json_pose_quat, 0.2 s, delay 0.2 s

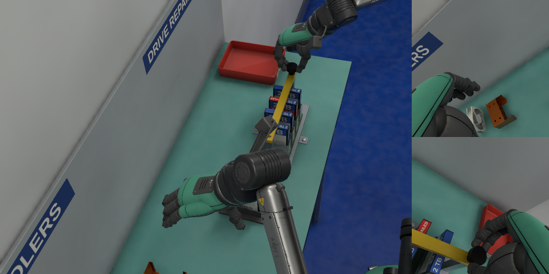R 490 -331 150, -1 -1 -100, 98 -18 -1, 20, tips 15 29 124, 23 64 125, 6 64 125, -10 41 57, -21 40 52. L 523 211 273, 0 0 -100, -100 0 0, 96, tips 15 12 123, 21 -106 124, 4 -106 125, -13 -107 122, -28 -104 102. Camera 304 638 1044, 27 -59 -76, -94 -32 -9
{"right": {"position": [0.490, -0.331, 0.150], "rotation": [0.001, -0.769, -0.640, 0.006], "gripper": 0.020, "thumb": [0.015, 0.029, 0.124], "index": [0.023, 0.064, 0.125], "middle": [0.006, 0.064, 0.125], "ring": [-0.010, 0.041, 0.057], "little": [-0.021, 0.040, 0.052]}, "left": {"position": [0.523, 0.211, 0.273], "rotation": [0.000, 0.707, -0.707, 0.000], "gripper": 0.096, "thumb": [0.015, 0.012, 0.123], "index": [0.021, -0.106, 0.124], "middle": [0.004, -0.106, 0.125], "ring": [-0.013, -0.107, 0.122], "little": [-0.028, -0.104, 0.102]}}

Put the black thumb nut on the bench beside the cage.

{"right": {"position": [0.489, -0.331, 0.149], "rotation": [0.001, -0.456, -0.890, 0.007], "gripper": 0.005, "thumb": [0.016, 0.045, 0.119], "index": [0.022, 0.055, 0.123], "middle": [0.006, 0.057, 0.122], "ring": [-0.010, 0.042, 0.056]}, "left": {"position": [0.523, 0.212, 0.273]}}
